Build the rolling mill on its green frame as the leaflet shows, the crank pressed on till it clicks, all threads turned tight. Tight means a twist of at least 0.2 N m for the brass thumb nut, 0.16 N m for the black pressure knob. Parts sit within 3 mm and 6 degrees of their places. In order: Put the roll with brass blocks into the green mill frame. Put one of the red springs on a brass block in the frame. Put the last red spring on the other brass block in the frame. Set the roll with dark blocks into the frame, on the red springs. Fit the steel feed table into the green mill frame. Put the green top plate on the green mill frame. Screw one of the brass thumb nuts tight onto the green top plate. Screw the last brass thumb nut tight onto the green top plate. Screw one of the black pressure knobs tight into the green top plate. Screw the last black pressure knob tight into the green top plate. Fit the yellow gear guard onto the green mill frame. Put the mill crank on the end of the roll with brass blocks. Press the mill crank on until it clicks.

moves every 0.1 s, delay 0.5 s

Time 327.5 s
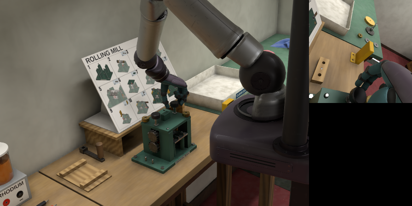C525 R500659579500600500585500553039t514519624i523574626m507574626r490540566l479539559e493540507

Rt500506500i500494500m500494500
Rt500506500i500494500m500499500
Rt500505500i500499500
Rt501510497i500494498m500494497r500500499
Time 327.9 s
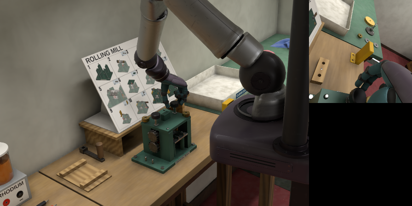C525 R500659579500600500585500553034t515522625i523571626m507570626r490540566l479539559e493540507

Rt502521493i499489496m499488495r500500497l501501498
R501500500500501500500t502523492i498486496m499486495
R501500500500509500500t502523492i498486496m499486495r500500497l501500497e500502507
R501499500500520500500r500500497l501500498
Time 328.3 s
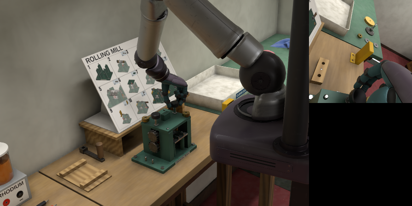C525 R500659579500600500585500553026t515526625i524567626m507568626r490540566l479539559e493540507

R500499500500530500500t502523492l500500498
R500499500500534500500t504525491i497486495m500486495r500500497l500500498
R501499499500535500500t507528490i497485495m500485494l500500498
R501499499499535500500t510531488i497484494m499482493r500501497l500501498
R501499498499535501500t512532487m499482492l500501498
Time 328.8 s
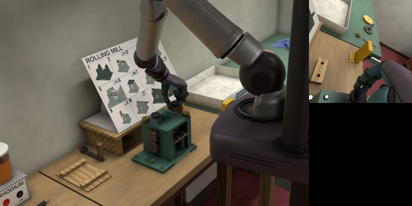C525 R500659579500600500590500544023t514528624i524565625m506566625r490540562l479539556e493541509

R501499498499534501500t514532487r500501498l500501498
R501499498500526501500i495484494m499481492r500501498
R500499498500515500500
Rt519532487r500501499l500501499
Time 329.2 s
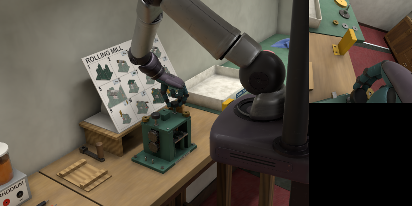C525 R500659580501600500600499505021t508528623i525563625m507567625r490540559l479540554e491546515

Rt522532487r499501499
hold
Rt520528490i497487496m499483493r500501500
Rt509512498i498495499m500492498
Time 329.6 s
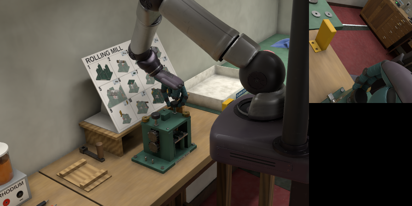C525 R500659580500600500597500474020t504529623i525562625m507567626r490541557l478541552e490550520

Rt500499500i500501500m500501500r501500500
R500499497t499497500i499503500m500502500r500499500
Rt499496499i500503499m499504499
Rt503490500i499508499m500509499r500499504l500500502
Rt507492501i499508500m500506500r500499504l500499503
Rt508495501i498507500m500502500l501497504
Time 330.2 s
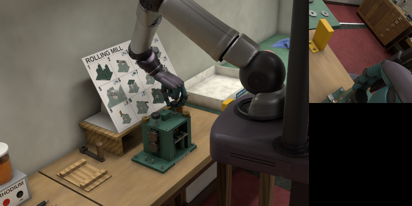C525 R500659580501600500596499473023t505528623i526565626m507568626r490542556l478542551e490550520

Rt506500501i499502500m500498500r500499505l501498505
Rt504501501i499499500l500500503
Rr500500504l500500503
hold
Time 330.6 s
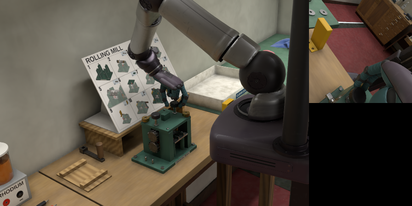C525 R499659579500600500596500472039t508520623i525573625m507576625r490541559l478541553e490550520

Rr500500502
Rl500500501
hold
R501494500
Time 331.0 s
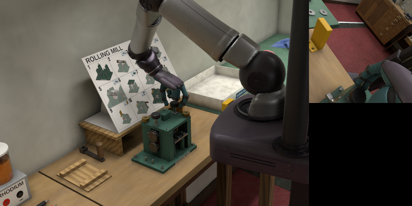C525 R499659579500600500596500472039t514520625i523574625m507574625r490540564l478539558e490550520

R501487500l501500501
R501481500
R501479499
R501484499
hold
R501497500
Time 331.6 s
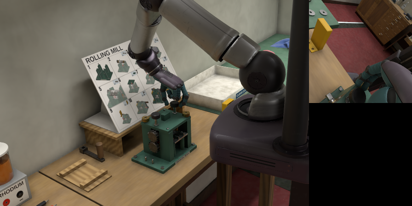C525 R499657580500600500596500472039t514520625i523574625m507574625r491540566l478539559e491549520

hold
hold
R508497504499498501500t500496500i500504500m500503500
R515495508499496502500t500485500i500515500m500515500
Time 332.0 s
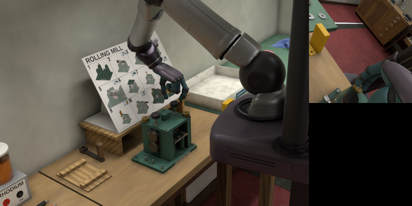C525 R499652579500600500596500472039t514520625i523574625m507574625r491540566l479539560e493546518

R526496515501491505500t501484500i500516500m500516500
R535500519506485508500e520480501
R544506524516478509500e519476492
R548510526523472507500e513480486
R550513529517464498500t500499500
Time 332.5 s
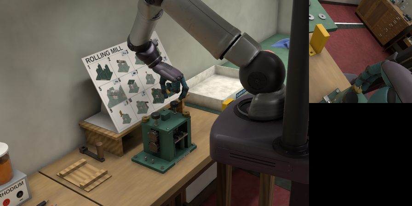C525 R500651580500600499596500473043t514518625i523576625m507576625r491540566l479539560e494545519

R548514531505459487500
R543515532488459478500
R537515531475463473500
R531514529465470471500
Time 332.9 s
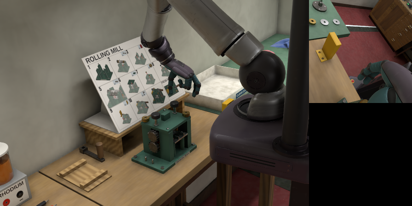C525 R512652588490599509599510493071t515504625i523590625m507590625r491540566l479539560e500538517

R528514527460476471500
R526515524457481472500
R526517522458485473500
R525518520465487477500
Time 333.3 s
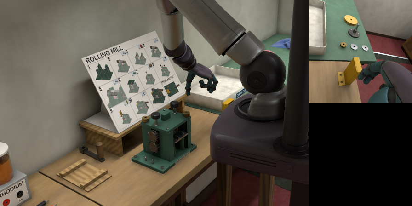C525 R528657599500600507592497539072t515503625i523590625m507590625r491540566l479539560e499543524

R525518517474489481500
R522516511484491488500
R517514506492494493500
R510509503
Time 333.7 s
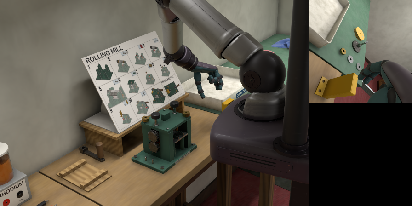C525 R539661607538586467574493567072t515503625i523590625m507590625r491540566l479539560e501558542

hold
hold
hold
hold
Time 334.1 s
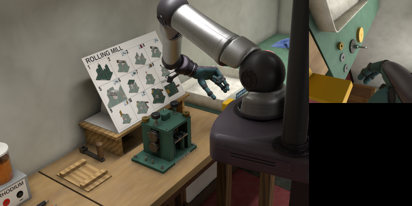C525 R548667612559563450565500576072t515503625i523590625m507590625r491540566l479539560e502572551

hold
hold
R500499498
hold
R500499498
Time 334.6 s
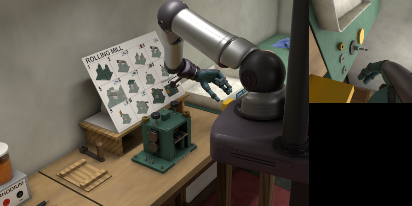C525 R550669613561562450563500577072t515503625i523590625m507590625r491540566l479539560e502573552

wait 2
R503506497
R506513494e502506504
R508518493
R508518493
R506516494
R505512494
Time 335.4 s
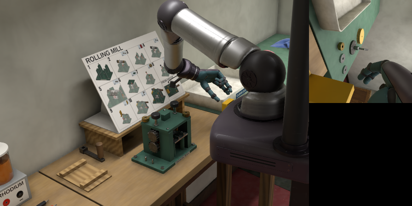C525 R549668613561562450563500577072t515503625i523590625m507590625r491540566l479539560e502573552

R504507496
R502503498
hold
hold
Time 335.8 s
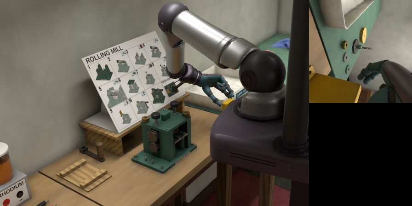C525 R552674611561562450563500577072t515503625i523590625m507590625r491540566l479539560e502576553

hold
Rt500504500i500494500m500495500
hold
Ri500494500m500495500
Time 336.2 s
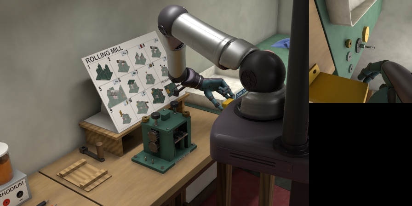C525 R553677610561561450563500577072t515503625i523590625m507590625r491540566l479539560e502577553

Rt500504500i500494500m500495500
Ri500495500m500495500
Rt500504500i500495500m500495500
Rt500504500i500495500m500495500
Rt500499500i501500500m500495500
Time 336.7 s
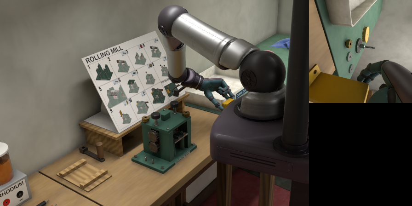C525 R553677610561562450563500577064t515506625i523584625m507586625r491540566l479539560e502577553

Rt500501500m500499500
Rt500509499i500497500m500497499r500501499l500500499
Rt501518498i499492499m500494498r500500497l500500497
Rt501521498i499490499m499491498
